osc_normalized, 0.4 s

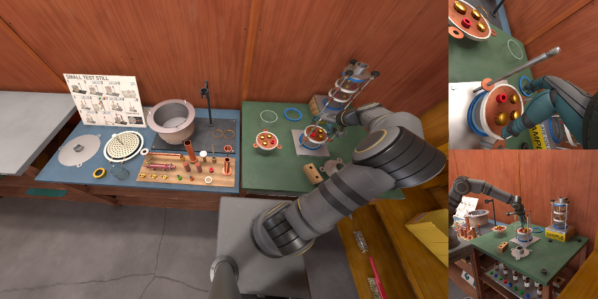R 501 -262 127, 9 -18 -98, 85 52 -2, 81, tips 13 -7 104, 18 86 105, 4 86 106. Base. Camera 9 162 667, 54 3 -84, 6 -100 0

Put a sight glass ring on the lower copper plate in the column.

[0.134, 0.089, 0.373, 0.029, 0.015, -0.131, -1.00, 0.001, -0.116, -0.075, 0.000, 0.121, -0.078, 0.000, 0.107, -0.073, 0.000, 0.000, 0.000]
